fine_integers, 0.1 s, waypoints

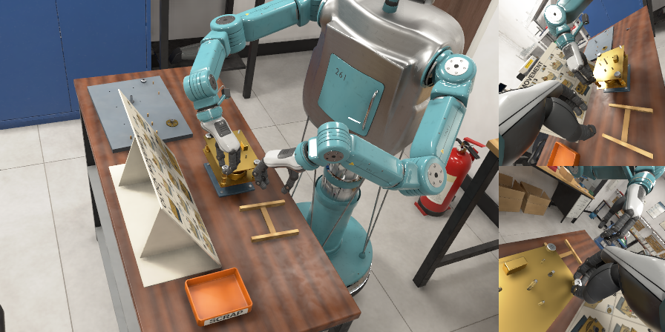R 567 -44 970, 0 3 -100, 7 100 3, 9, tips 15 35 123, 24 60 125, 6 59 125. L 558 123 1031, 0 0 -100, -42 91 0, 33, tips 16 -23 124, 21 -71 126, 4 -71 126. Base. Camera 1267 646 1892, -55 -48 -68, -73 67 12
56689,-4385,97027,1100,31358,537,947,1535,3499,12336,2377,6017,12547,587,5874,12472,55845,12339,103090,6693,-30641,16,3334,1558,-2273,12444,2086,-7102,12568,422,-7111,12551,0,0,0

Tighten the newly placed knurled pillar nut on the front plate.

56491,-4330,97031,13643,28040,606,0,1675,4940,11854,2177,4998,12236,563,5122,12164,55809,12305,103100,6809,-30647,-6,3386,1540,-2186,12458,2094,-7111,12586,423,-7129,12557,-18,-18,-3
